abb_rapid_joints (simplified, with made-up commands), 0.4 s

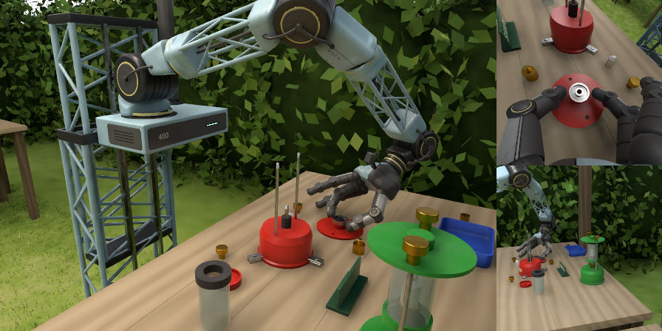R joints 1 69 38 86 -54 97 -96, 628 111 32, -41 -68 -61, -88 46 9, 46, tips 0 -36 176, 30 111 167, 0 33 178, -30 110 168. Torso joints 569. Camera 876 -686 426, -53 79 -31, 83 56 0
MoveAbsJ [0.8,68.7,38.1,86.2,-53.6,97.4,-95.8], v10, fine, tool0;
g_MoveTo 46.1;
Set_thumb [0.0,-36.1,175.6];
Set_index [30.3,110.8,167.3];
Set_middle [0.0,33.3,177.7];
Set_ring [-30.3,109.7,168.1];
Set_torso [569.1];

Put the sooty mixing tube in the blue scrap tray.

MoveAbsJ [3.1,63.0,40.5,89.4,-51.9,100.1,-96.8], v200, fine, tool0;
g_MoveTo 37.5;
Set_thumb [0.0,-31.2,175.6];
Set_index [30.3,124.8,157.3];
Set_middle [0.0,29.5,177.7];
Set_ring [-30.3,124.7,157.1];
